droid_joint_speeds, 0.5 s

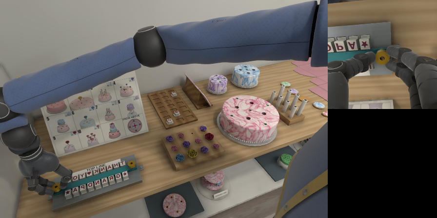R joints 76 0 -91 66 -84 -12 110, 798 189 907, 0 0 -100, 69 73 0, 19, tips 0 -24 176, 15 17 178, -15 17 178. Torso joints 850. Camera 244 271 1563, 46 -62 -64, -82 -57 -3

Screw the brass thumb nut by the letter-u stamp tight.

[-0.01, 0.00, 0.02, -0.01, -0.01, -0.01, 0.90, 0.97, 0.000, 0.000, 0.000, 0.000, 0.000, 0.000, 0.000, 0.000, 0.000, 0.001]
